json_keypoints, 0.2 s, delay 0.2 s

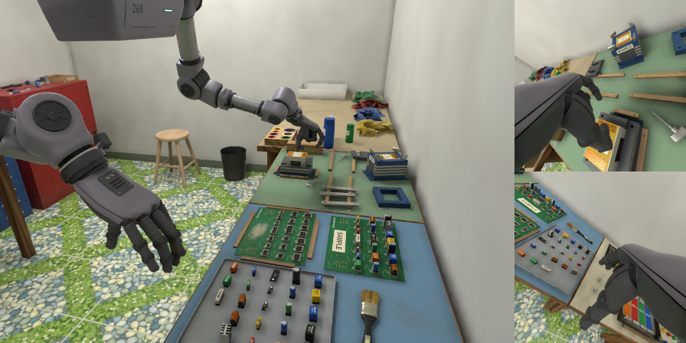R 219 -350 1000, 0 -1 -100, 100 0 0, 96, tips 15 -12 123, 26 105 124, 5 106 125, -16 106 122, -40 102 103. L 371 492 884, 2 1 -100, -70 -71 -2, 30, tips 15 -17 110, 24 -80 115, 5 -43 74, -11 -40 66, -27 -37 59. Base. Camera 513 -723 1316, -25 88 -40, 96 27 -2
{"right": {"points": [218.8, -349.7, 1119.7, 160.6, -350.1, 999.8, 276.6, -350.7, 999.6], "thumb": [15.0, -12.1, 123.1], "index": [25.9, 105.4, 124.4], "middle": [5.0, 106.3, 125.3], "ring": [-16.1, 106.2, 121.7], "little": [-39.7, 102.0, 103.2]}, "left": {"points": [369.0, 490.4, 1003.9, 353.9, 473.8, 883.4, 389.0, 509.2, 884.5], "thumb": [15.2, -16.8, 109.6], "index": [23.8, -79.9, 114.8], "middle": [5.0, -43.4, 74.2], "ring": [-11.3, -39.9, 65.8], "little": [-27.0, -37.4, 59.3]}, "base": [0.0, 0.0, 0.000]}

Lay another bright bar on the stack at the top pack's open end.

{"right": {"points": [219.1, -350.1, 1119.7, 160.9, -350.3, 999.8, 276.9, -350.8, 999.6], "thumb": [15.0, -12.0, 123.1]}, "left": {"points": [401.6, 441.2, 987.2, 397.5, 426.4, 866.7, 409.5, 461.9, 867.7], "thumb": [15.6, -27.1, 107.5], "index": [23.4, -72.0, 108.6], "middle": [5.0, -43.5, 73.6], "ring": [-11.3, -39.9, 64.9], "little": [-27.1, -37.4, 58.3]}, "base": [0.1, 0.2, 0.000]}
